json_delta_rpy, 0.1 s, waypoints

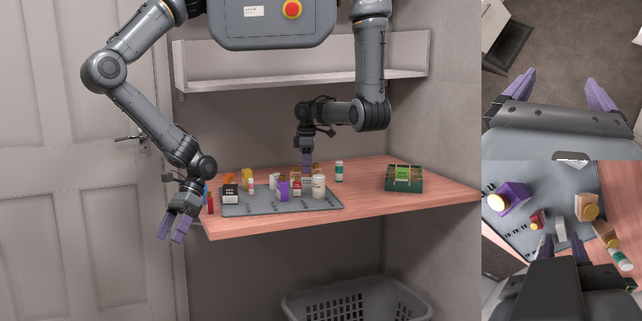R 306 -83 96, 0 0 -100, 100 -3 0, 35. L -204 271 53, -59 33 -74, 70 67 -26, 94. Base. Camera -1236 -111 536, 95 17 -25, 16 -99 -4

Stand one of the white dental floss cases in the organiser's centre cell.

{"right": {"position": {"x": 0.1, "y": -0.4, "z": -38.2}}, "left": {"position": {"x": -0.6, "y": 0.6, "z": -0.1}, "rotation": {"roll": 0.0, "pitch": -0.5, "yaw": 0.2}}, "base": {"forward": -0.2, "left": 0.2, "turn_left": 0.0}}
